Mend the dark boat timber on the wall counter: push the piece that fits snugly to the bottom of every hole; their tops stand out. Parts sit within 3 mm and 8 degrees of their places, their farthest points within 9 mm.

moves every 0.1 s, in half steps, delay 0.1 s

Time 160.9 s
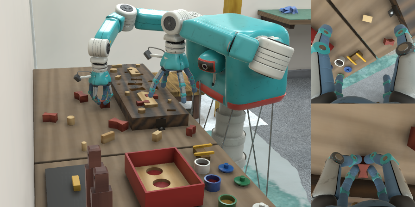C521 R446643623500600500534500594027t500483621i516500621m500524622r478500622e466571688 L512604546499600500461500592126t500573623i573500623m500427623r427500623e574568508

R502498498t500494502i507500502
R502484498t500488501i513500500m500509500r491500500
R502466498t500488500i513500500m500510500r490500500
R504450498498488500500t500491500
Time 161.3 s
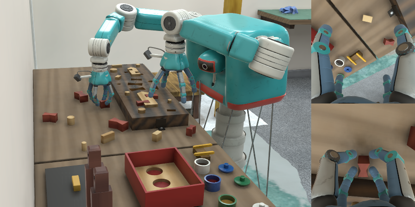C521 R446640623500600500534500594045t500471623i528500623m500529623r471500623e466569688 L512604546499600500461500592126t500573623i573500623m500427623r427500623e574568508

R506442501498474500500
R508454503500460500500r498500500
R512474503500448500500
R512490503500442500500
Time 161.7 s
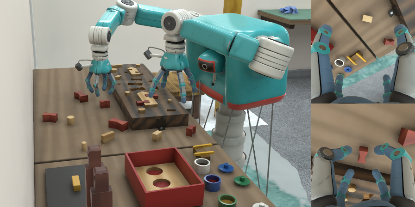C521 R447630624500600500512500599057t500465623i535500623m500535623r465500623e466565691 L512604546499600500461500592126t500573623i573500623m500427623r427500623e574568508

R512498503500442500500
R510502503500450500500
R508500503500458500500
R508500501500470500500
